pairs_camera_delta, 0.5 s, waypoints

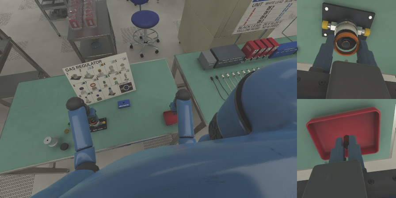R 183 92 878, 0 49 87, 98 -19 11, 11. L -355 136 819, 0 49 87, 98 -19 11, 43. Base. Camera 882, 0 -49 -87

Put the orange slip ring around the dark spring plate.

R: position x=+0 y=+0 z=+0 rotation rx=+0.0 ry=+0.0 rz=+0.0 grip=-11 | L: position x=+0 y=+6 z=+11 rotation rx=+0.2 ry=+0.0 rz=+0.0 grip=-10
